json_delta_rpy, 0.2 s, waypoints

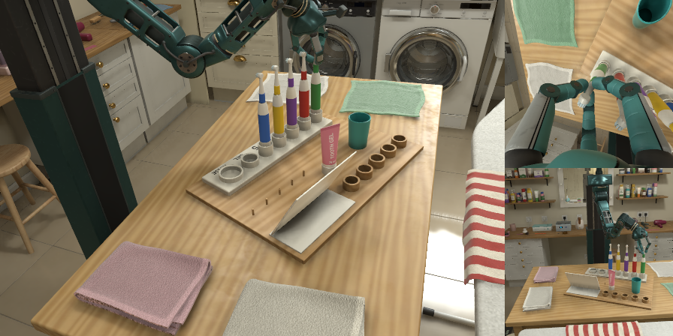R 603 207 221, 17 27 -95, -44 -84 -32, 8, tips 0 -10 152, 13 7 152, -11 6 152. Base. Camera 840 -862 635, -32 75 -58, 94 34 -8

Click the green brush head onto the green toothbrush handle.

{"arm": {"position": {"x": 0.0, "y": 0.1, "z": -2.1}, "rotation": {"roll": 0.0, "pitch": 0.1, "yaw": 0.0}, "grip": 0.07, "thumb": {"thumb_x": 0.0, "thumb_y": -1.9, "thumb_z": -0.5}, "index": {"index_x": 1.4, "index_y": 0.9, "index_z": -0.5}, "middle": {"middle_x": -1.4, "middle_y": 1.0, "middle_z": -0.5}}, "base": {"forward": -0.2, "left": 0.0, "turn_left": 0.0}}
